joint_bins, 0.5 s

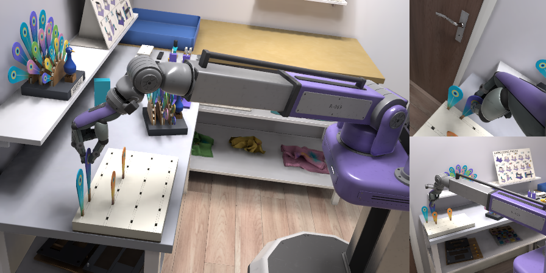R joints -28 102 254 -5 -62 27, 798 400 125, 0 21 -98, 100 9 2, 0, tips 15 41 122, 24 54 121, 6 53 123, -8 29 68, -17 30 59. Torso joints 493. Base. Camera 535 1206 698, 1 -86 -51, -99 -7 11

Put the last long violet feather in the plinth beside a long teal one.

136 145 104 114 104 95 0 128 128 128 128 128 128 128 128 128 128 128 127 128 128 128 128 128 128 128
